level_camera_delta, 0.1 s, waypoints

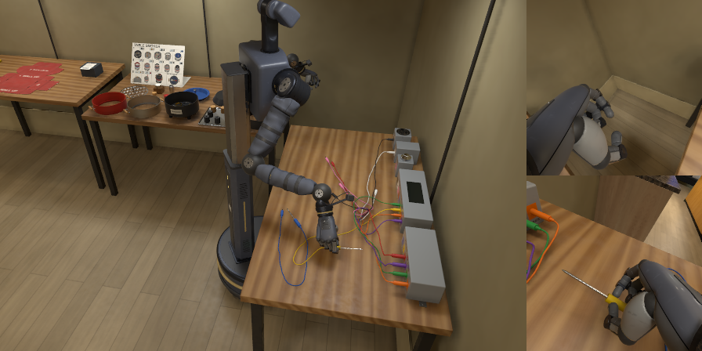R 268 1149 1059, 33 94 -7, -20 0 -98, 3, tips 17 34 106, 18 57 108, 6 45 63, -10 43 57, -22 42 51. L 279 1007 2146, 23 94 -25, -72 0 -70, 12, tips 17 -27 107, 17 -66 108, 6 -44 74, -10 -40 66, -21 -39 60. Base. Camera 2032, -1 60 80, 100 1 0

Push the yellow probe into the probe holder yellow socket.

R500521501497500502497t501502498i501495497m500499501r500500500l500500500 L501500500500500501499i499499500m500500500r500500500l500500500 B500500500
